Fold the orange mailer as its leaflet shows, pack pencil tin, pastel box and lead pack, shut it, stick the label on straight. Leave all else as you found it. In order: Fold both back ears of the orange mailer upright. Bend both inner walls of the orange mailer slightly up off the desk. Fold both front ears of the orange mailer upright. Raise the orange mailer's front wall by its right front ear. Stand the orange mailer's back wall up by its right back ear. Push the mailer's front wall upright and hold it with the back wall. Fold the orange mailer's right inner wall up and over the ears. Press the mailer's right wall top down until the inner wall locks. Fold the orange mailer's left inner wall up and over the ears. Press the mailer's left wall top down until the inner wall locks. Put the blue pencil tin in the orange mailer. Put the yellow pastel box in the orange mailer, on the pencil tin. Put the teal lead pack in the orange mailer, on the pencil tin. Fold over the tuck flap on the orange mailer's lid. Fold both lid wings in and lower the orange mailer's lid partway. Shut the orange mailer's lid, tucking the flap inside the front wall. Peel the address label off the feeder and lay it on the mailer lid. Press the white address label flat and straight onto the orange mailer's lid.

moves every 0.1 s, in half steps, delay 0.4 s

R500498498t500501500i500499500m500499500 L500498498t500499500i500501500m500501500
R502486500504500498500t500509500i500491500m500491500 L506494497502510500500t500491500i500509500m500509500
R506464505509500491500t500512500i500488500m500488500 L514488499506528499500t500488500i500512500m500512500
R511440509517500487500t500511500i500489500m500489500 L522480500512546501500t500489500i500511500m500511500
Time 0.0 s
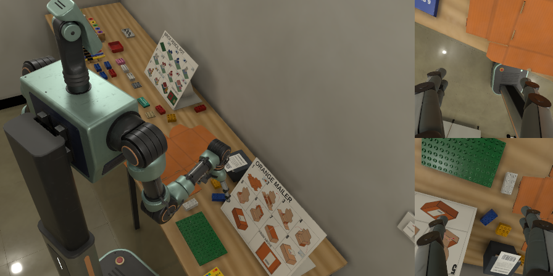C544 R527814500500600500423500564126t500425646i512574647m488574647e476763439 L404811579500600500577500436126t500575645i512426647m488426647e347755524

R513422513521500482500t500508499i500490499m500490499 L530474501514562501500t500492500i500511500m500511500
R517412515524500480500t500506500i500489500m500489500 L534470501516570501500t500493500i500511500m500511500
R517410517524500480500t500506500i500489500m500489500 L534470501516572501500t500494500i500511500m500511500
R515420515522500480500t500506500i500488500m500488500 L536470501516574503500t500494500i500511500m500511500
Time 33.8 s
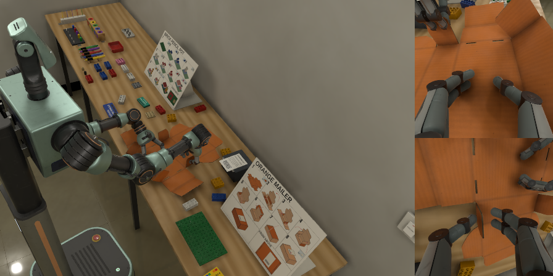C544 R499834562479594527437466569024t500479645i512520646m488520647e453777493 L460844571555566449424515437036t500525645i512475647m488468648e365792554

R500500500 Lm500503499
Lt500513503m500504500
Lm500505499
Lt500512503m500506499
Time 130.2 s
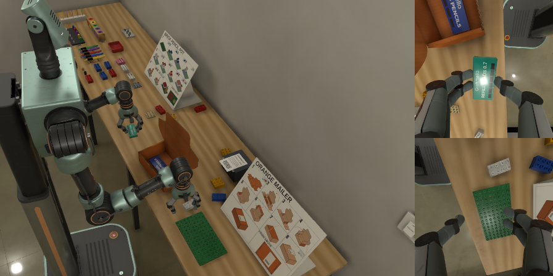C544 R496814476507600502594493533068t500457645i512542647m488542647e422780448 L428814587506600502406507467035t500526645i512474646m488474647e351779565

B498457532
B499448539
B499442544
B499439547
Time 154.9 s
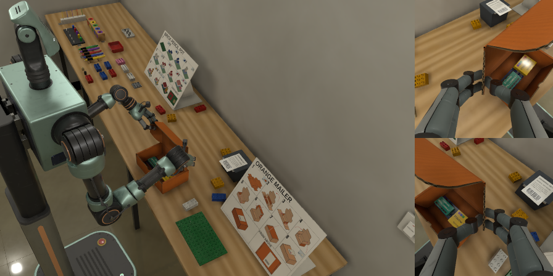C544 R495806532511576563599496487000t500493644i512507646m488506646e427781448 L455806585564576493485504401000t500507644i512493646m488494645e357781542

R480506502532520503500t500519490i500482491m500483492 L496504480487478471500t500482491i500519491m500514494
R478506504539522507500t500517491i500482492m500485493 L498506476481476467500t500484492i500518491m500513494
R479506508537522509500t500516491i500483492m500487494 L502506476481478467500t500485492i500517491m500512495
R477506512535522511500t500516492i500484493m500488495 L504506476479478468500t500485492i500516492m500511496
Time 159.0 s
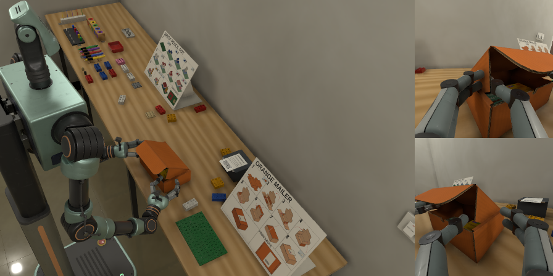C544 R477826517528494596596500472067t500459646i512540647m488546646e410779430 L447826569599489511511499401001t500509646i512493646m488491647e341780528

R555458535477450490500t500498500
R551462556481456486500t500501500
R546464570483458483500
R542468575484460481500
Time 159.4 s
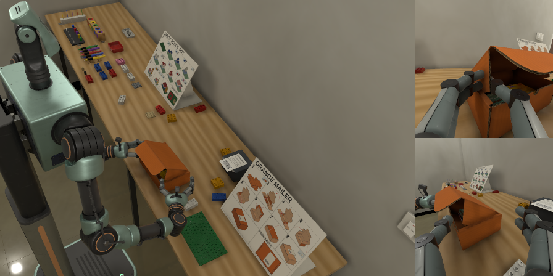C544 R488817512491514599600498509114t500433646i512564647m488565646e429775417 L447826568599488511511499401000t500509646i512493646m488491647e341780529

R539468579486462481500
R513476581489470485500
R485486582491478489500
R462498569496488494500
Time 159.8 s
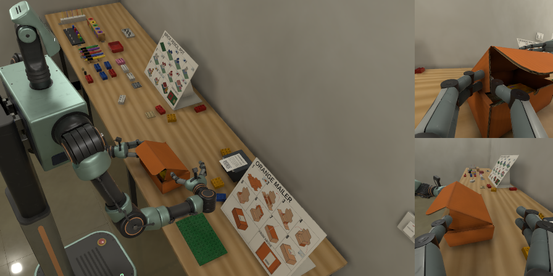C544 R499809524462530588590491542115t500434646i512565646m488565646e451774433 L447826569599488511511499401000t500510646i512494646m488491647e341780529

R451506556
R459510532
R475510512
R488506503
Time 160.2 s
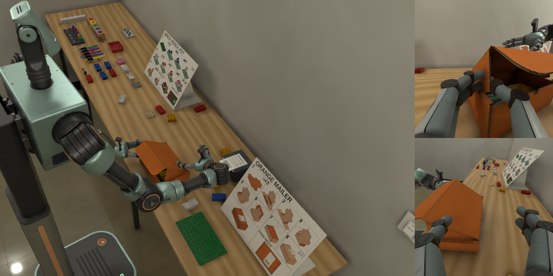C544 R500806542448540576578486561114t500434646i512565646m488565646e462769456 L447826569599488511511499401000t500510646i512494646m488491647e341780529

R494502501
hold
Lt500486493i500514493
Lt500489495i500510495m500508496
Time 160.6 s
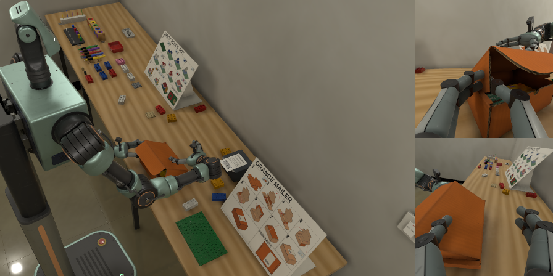C544 R492808548448540575578486561114t500434646i512565646m488565646e457771461 L447826569599488511511499401000t500510646i512494646m488491647e341780529

L500502498t500496499i500504499m500503499
Lt500501500i500499500m500499500
L498502500t500502500i500498500m500498500
L496504502t500503500i500497500m500497500
L496502504t500504500i500496500m500496500
Lt500512499i500488500m500486500
L490502503t500518499i500480500m500475499
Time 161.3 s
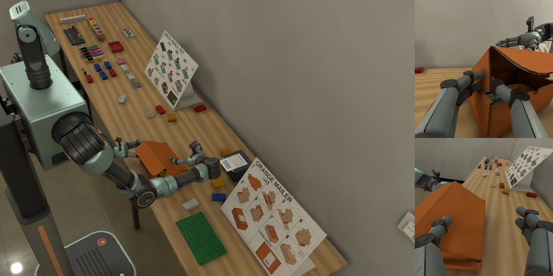C544 R492809548448540575578486561114t500434646i512565646m488565646e457772461 L447826568599488511511499401003t500511646i512492647m488490647e341780529

L480502502t500523499i500474500m500469498
Rt500499500 L458496506500506504500t500525500i500472500m500470499
L439490513503514508500t500527500i500472500m500474500
L446476527503526514500t500526500i500472500m500477501
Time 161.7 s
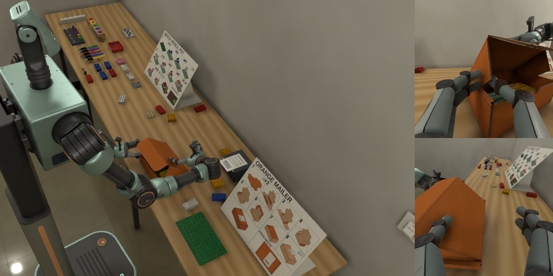C544 R492809548448540575578486561114t500434646i512565646m488565646e457772461 L446827569599489510510499401018t500519646i512485646m488483646e341780529

L467464541504538520500t500528499i500477500m500476501
L486460545504542524500t500524497i500476497m500478497
L496460545502542524500t500527490i500472490m500474490
L505468534498542524500t500526485i500469485m500472485
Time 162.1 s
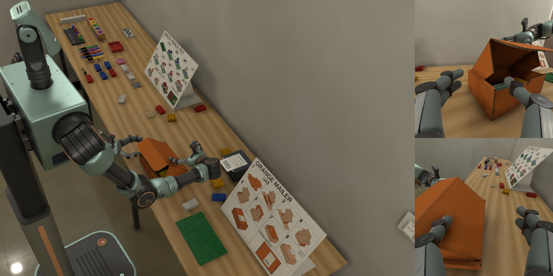C544 R492809548448540575578486561114t500434646i512565646m488565646e457772461 L437826571600494503503500400083t500550646i512452647m488448646e333779531

Rt500499499 L514478525492542527500t500524483i500473484m500475485
L523488514488540527500
L531496507484538527500
L538502503482538528500
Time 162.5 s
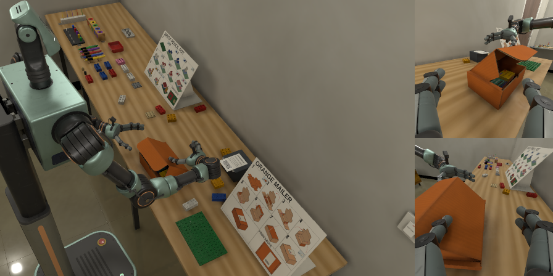C544 R492809548448540575578486561114t500434646i512565646m488565646e457772461 L434818580595511471471500404126t500582641i512420642m488418642e323776548

L542506498480536528500t500501499m500499499
L544508496478536528500
Rt500499500 L542508494480536528500
L536504495484530521500
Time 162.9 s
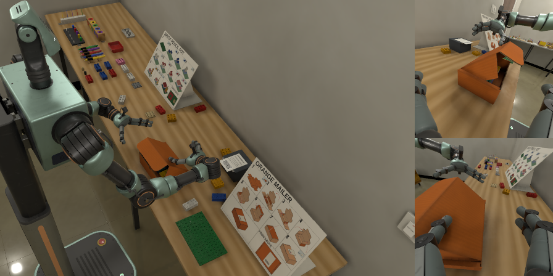C544 R492809548448540575578486561115t500434645i512565646m488565646e457772461 L439817582579525443446482418126t500601626i512398629m488398629e335777563

L526502496489522517500
L512500495495512510500
hold
hold
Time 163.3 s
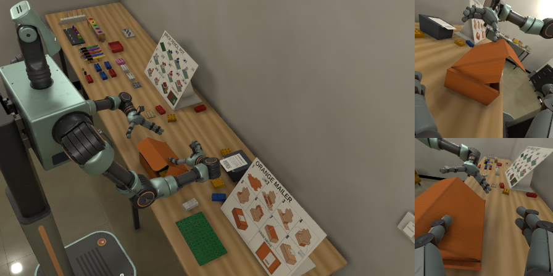C544 R492809548448540575578486561115t500433645i512565646m488565646e456772461 L448819582555527421433459439126t500602626i512398629m488398629e361774574

Rt500499500
hold
hold
Rt500499500
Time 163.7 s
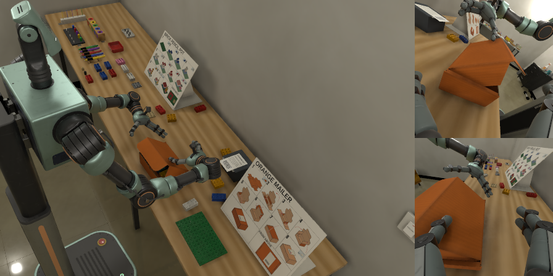C544 R492809548448540575578486561115t500433645i512565646m488565646e456772461 L450820581547527416431452446126t500602626i512398629m488398629e373769578

L500498498
hold
L500496498
L500496500
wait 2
L503498490498502500500
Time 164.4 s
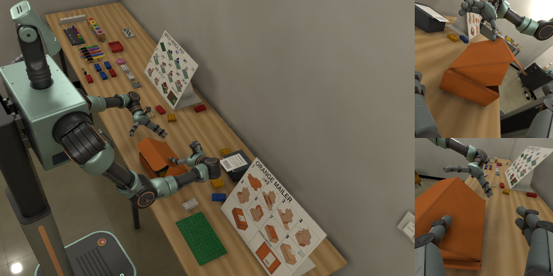C544 R492809548448540575578486561115t500433646i512565646m488565646e456772461 L450820581547527416431452445126t500602626i512398629m488398629e373769578

L510496481498504502500
L518494474498504502500
L522494470498506504500
L523496468496506504500
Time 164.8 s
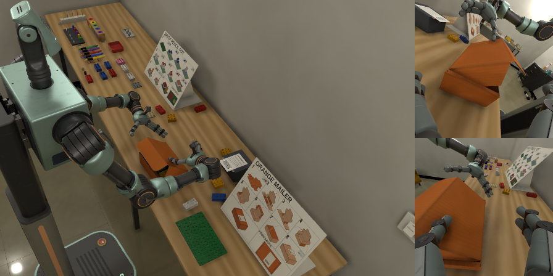C544 R492809548448540575578486561115t500433646i512565646m488565646e456772461 L451820581547527416431452446126t500602626i512398629m488398629e373769578

L523494468496506504500
L523494466498506504500
L521492468498504504500
L518494472498504504500
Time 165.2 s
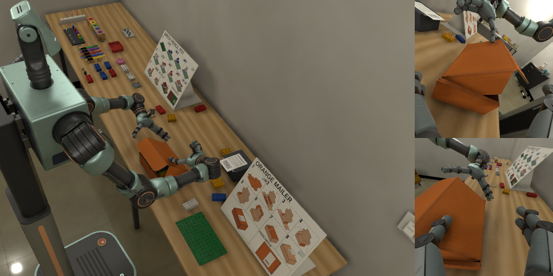C544 R492809548448540575578486561115t500433646i512565646m488565646e456772461 L455819575543527414430449449126t500602626i512398629m488398629e377768577

L512496479498504502500
hold
L500498496
hold
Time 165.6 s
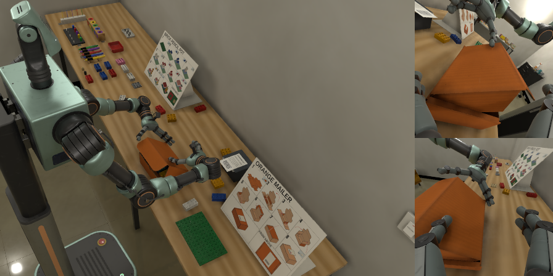C544 R492809548448540575578486561115t500433646i512565646m488565646e456772461 L460818569539526412430446453126t500602626i512398629m488397628e383767574

hold
L496498500t500496503i500505503m500505503
L494500503502500498500t500488510i500513509m500514509
L492504505504500496500t500488510i500513508
L492506505503500494500t500488510i500512508m500512508
L494504503503500494500t500494505i500509506m500510507
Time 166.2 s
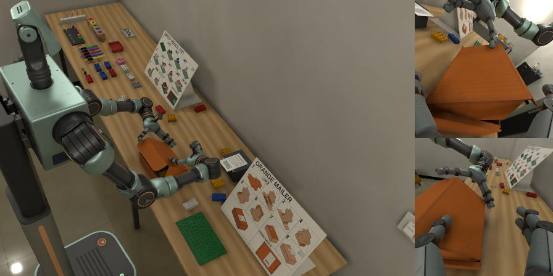C544 R492809548448540575578486561115t500434646i512565646m488565646e456772461 L462818567538526411430445455126t500602626i512398629m488397628e385766574

L494506503505500494500t500499500m500507504
L494508503505500492500t500493504i500504502
Rt500501500 L494508503505500492500t500492504m500502500
L494508504505500492500t500491505i500502500
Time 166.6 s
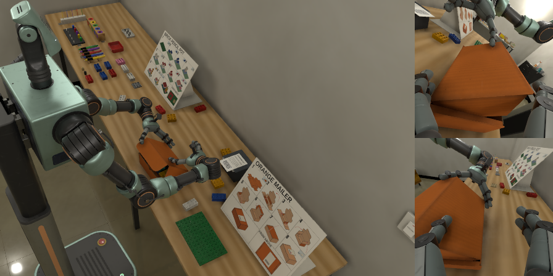C544 R492809548448540575578486561115t500433646i512565646m488565646e456772461 L461819568538526411428448454126t500591636i512411637m488410637e385766574

L497510506505498492500t500494504i500501500
L499508506505498494500t500496502m500500501
L499506506503500494500m500502501
R500498500t500499500 Lt500496502
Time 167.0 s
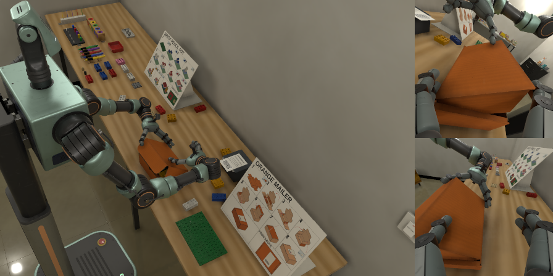C544 R492809548448540575578486561115t500433646i512565646m488565646e456772461 L460821569540527412425454452126t500587638i512418641m488416640e385766575

Lm500502501
Lt500495503i500501501
Lt500494503i500502501m500501501
Lt500503500i500503503m500507505
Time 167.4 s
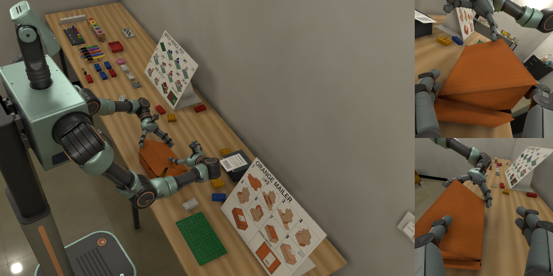C544 R492809548448540575578486561114t500434646i512565646m488565646e456772461 L460822570541528413423460450126t500585639i512419641m488416640e385765575

Lt500491506m500508506
Lt500488506m500507505
Lt500486507m501504503
Lt500490505
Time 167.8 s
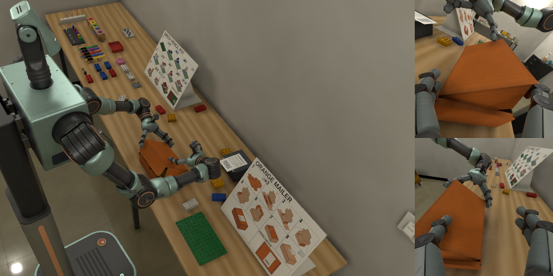C544 R492809548448540575578486561115t500433646i512565646m488565646e457772461 L460823570541528413423460450126t500584639i512419642m488417640e385765576

Lt500493503m499504502
Lt500494503m498505503
L500502496m498505503
hold
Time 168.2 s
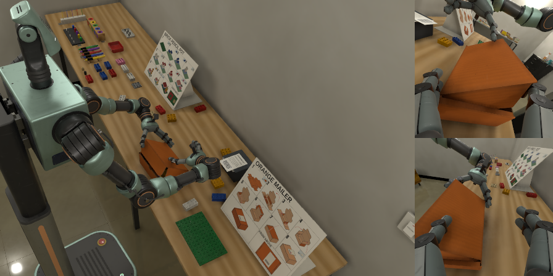C544 R492809548448540575578486561115t500433646i512565646m488565646e457772461 L460822571541528413422461450126t500581642i512421644m488418643e385765576

hold
R495498484500508500500 L496506494504498496500
R489498471500516500500 L493510493507496489500
R486504473500512500500 L491512491507496487500
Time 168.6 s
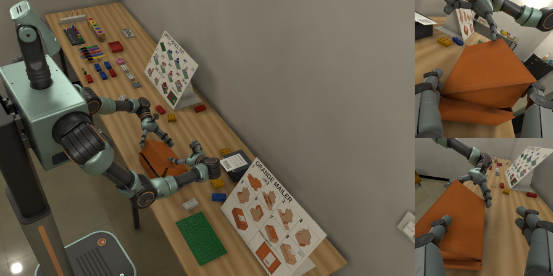C544 R492809548448540575578486561115t500433646i512565646m488565646e457772461 L460822571541528413422461451126t500581642i512422644m488417643e385765576

R487510483 L491512491507498487500
R487514491 L493514493509500489500
R490516495 L494514495509500489500
R490516495 L494514495507498487500
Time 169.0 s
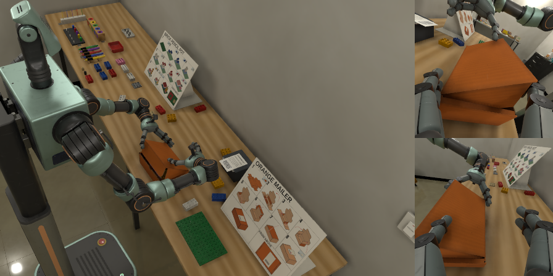C544 R491809545452541578581486557115t500433646i512565646m488565646e453774456 L460823571543529415421466449126t500581642i512422644m488418644e383767574

R489516493 L494516495507498487500
R489516493 L494516495507498487500
R489520493 L494516495507498489500
R492520495 L496514494503498494500
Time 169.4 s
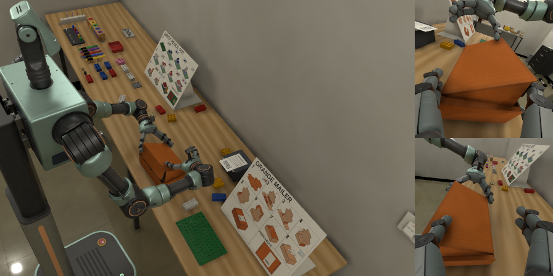C544 R489812542454540579582486555115t500433646i512565646m488565646e450776453 L459825570546531417418478447126t500580643i512422644m488418643e380769572

R494520497
Rt500494498
Rt500493498 Lm500507504
R496516498t500492498
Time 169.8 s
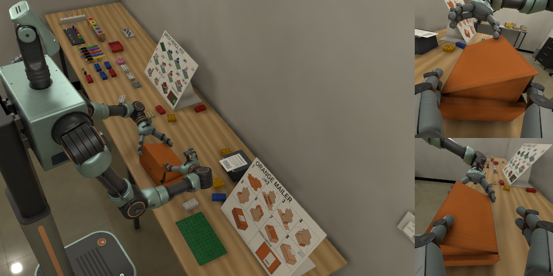C544 R487813541453539579582487555111t500437646i512565646m488565646e449776452 L458827569549531419417490446126t500580643i512422644m488417643e377771571

R500510496t500491498 L497506494498498504500
R502502496 L497504490497498506500
R504496498t500491498 L497502490495498506500
R506490499t500491498 L497502492493498509500
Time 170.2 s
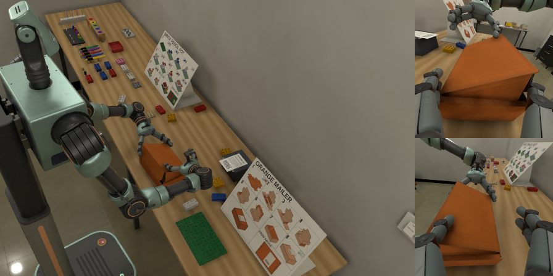C544 R487814541452539579582489556110t500438646i512565646m488565646e450776453 L458828569550531419417492446126t500581642i512422644m488416643e377771571

hold
L497502492
R498498498502498498500t500496499
hold
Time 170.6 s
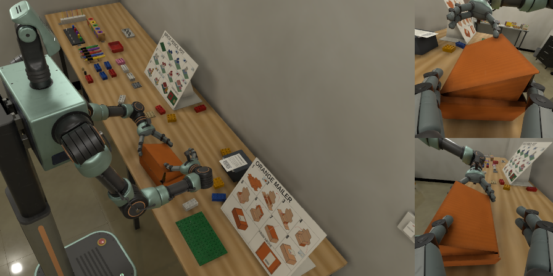C544 R488813542453540579583488555114t500434645i512565646m488565646e450776452 L458827569550531419417490445126t500581642i512422644m488416643e376772570

R498500498t500497500
Rt500498500
Rt500499500 Lt500499501m500504501
Lt500495501m500502500
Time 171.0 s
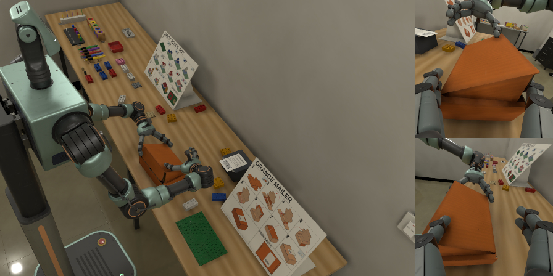C544 R488812542453540579582487555117t500431645i512565646m488565646e450776452 L458827569549531419417488445126t500580643i512422644m488416643e376772570

Rt500499499
Rt500500499 Lt500494502
Lm500503501
hold
Lt500496501
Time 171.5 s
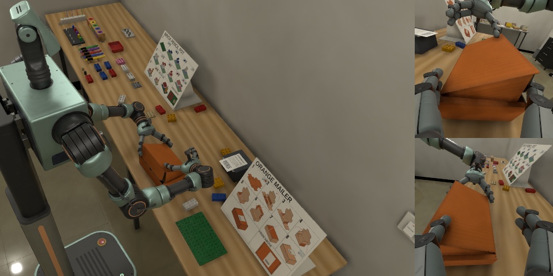C544 R488812542453540579582486556117t500431646i512565646m488565646e450776452 L458827569549531419417488445126t500581643i512422644m488417643e376772570

Rt500500501
hold
Rt500501500
Rt500501500
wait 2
Lt500495502i500504502m500512506
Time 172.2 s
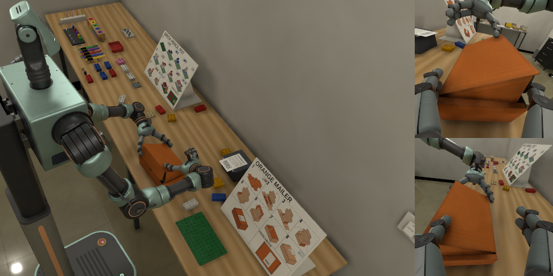C544 R488812541453540579582487556115t500433645i512565646m488565646e450776452 L458827568549531419417488445126t500578642i512422644m488418642e377771570

hold
Li500504502
Lt500495502m499508504
L496504496m499506503
Lm499506503
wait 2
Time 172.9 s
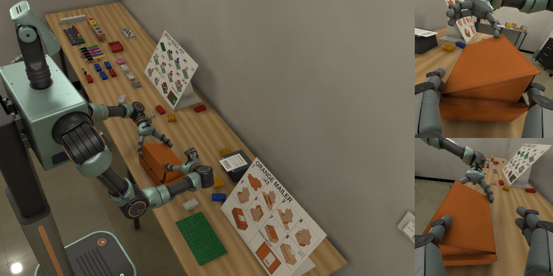C544 R488812542453540579582486556115t500433645i512565646m488565646e450776452 L459827569550531419417488445126t500577642i512425646m488421644e377772570

hold
R494512495 L493508493500498500500
R487524491500498500500 L491510491502496496500
R489522491 L493508491500496498500
R496508494500498498500
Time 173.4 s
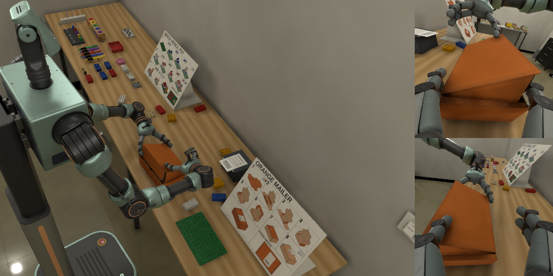C544 R488812541453540579582486556115t500433646i512565646m488565646e450776452 L459827569550531419417488445126t500576643i512426647m488420644e377771570

L496504494
hold
Lt500497501m500506503
R498504498t500497499 L494504495t500499500m500502501
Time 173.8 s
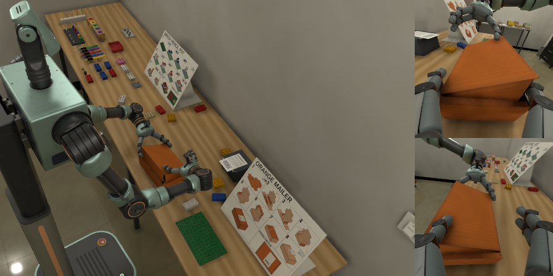C544 R487815540452540578581487557113t500435646i512565646m488565646e449776452 L458828568552531421418493444126t500576643i512426647m488419643e374773568

R498506498 L493504493t500501500i500499500m500499500
R496508496 L491504493t500502500i500497498m500499499
R496506496 L491504493t500503500i500496498m500499499
R496508496t500497499 Lt500504499i500495497m500499499
R496510496 L490502497t500510494i500489493m500494494
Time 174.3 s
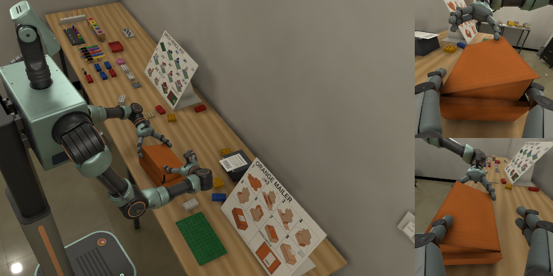C544 R487816540452540578581487557113t500435646i512565646m488565646e449776452 L458828568552531421418493443126t500577642i512426647m488418643e374773568

R496510494 L485502509t500516488i500481487m500485488
R494512495t500497500 L478504524t500519484i500478485m500480484
R494516495 L469500537t500514488m500482485
R492518497 L466494545i500491494m500494495
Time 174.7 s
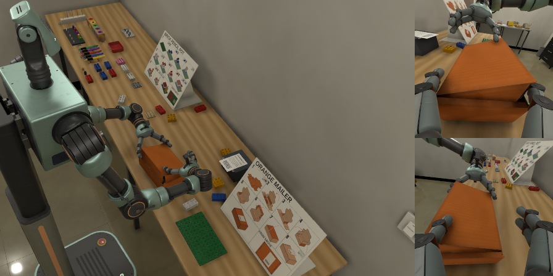C544 R486817540452540578581487557114t500434645i512565646m488565646e449776452 L458828567552531420418493443126t500581642i512422645m488413640e373774567

R494518497t500497499 L466482545t500503498m500499499
R494518495 L469470541m500501500
R496516496 L475458532
R496516496 L478452528m500499499
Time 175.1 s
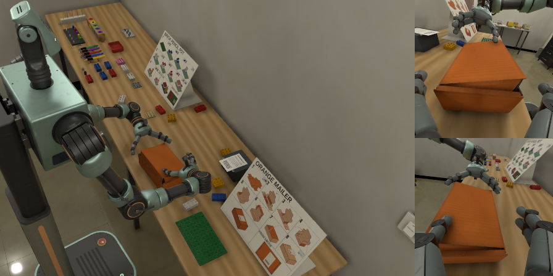C544 R486820539452540578581487557115t500433646i512565646m488565646e449776452 L453829571552531420418491443126t500599627i512401631m488398628e371773570

R498512496 L484456519
R498512496 L489468513m500497498
R498510498t500499500 L495480506
R498508498
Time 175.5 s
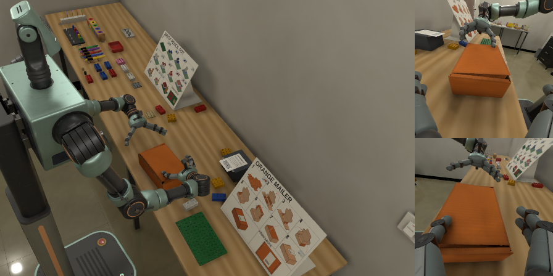C544 R485824539452540578581487557116t500433645i512565646m488565646e449776452 L447823581552531420418490443126t500602625i512397628m488400630e366773575

R500504500 L498498498
R500498498
R501488494t500501500
R507474487
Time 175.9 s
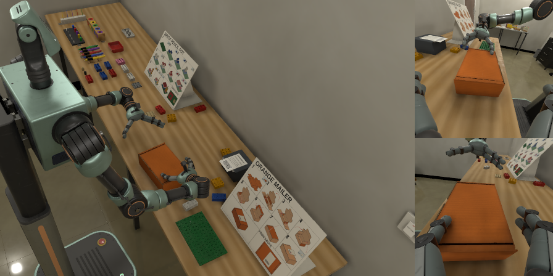C544 R484827539452540578581487557116t500432645i512565646m488565646e449776453 L445816584552531420418490443126t500602625i512397628m488398629e362773576

R511458483
R512448479t500501500
R510454481
R509464485
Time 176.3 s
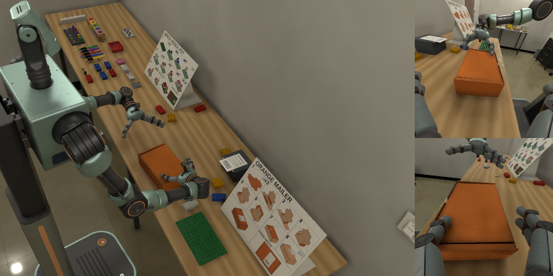C544 R485826538452540578581487557117t500432645i512565646m488565646e449776453 L444816584552531420418490443126t500602625i512397628m488397628e362773576

R503480492
hold
hold
hold
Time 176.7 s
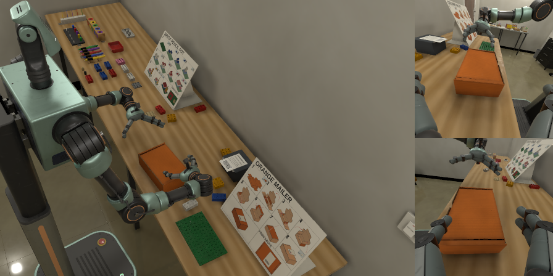C544 R487817534452541578581486557115t500433645i512565646m488565646e449776448 L444816584552531420418490443126t500602625i512397628m488397628e362773576

hold
R516500497503506486500t500508500i500491500m500491500 Lt500491508i500510506m500510506
R536504495506512471500t500512500i500488500m500487500 Lt500488511i500514509m500514509
R554506493508516457500t500511500i500488500m500488500 Lt500488510i500513508m500513508
R566506492509520445500t500507500i500488500m500488500 Lt500486510i500511507m500511508
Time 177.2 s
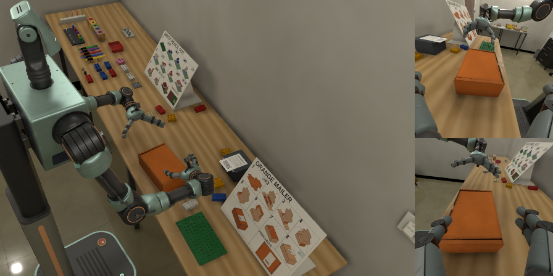C544 R488815533452540578581486557115t500433645i512565646m488565646e450776446 L445816584552531420418490443126t500602625i512397628m488397628e362773576

R572508492511522441500t500505500i500488500m500487500 Lt500485510i500512508m500512508
R572510494511522443500t500505500i500488500m500487500 Lt500487508i500512508m500513508
R572512494511524441500t500506500i500488500m500488500 Lt500488505i500512506m500514506
R570510494509524443500t500508500i500488500m500488500 Lt500490502i500513504m500513504
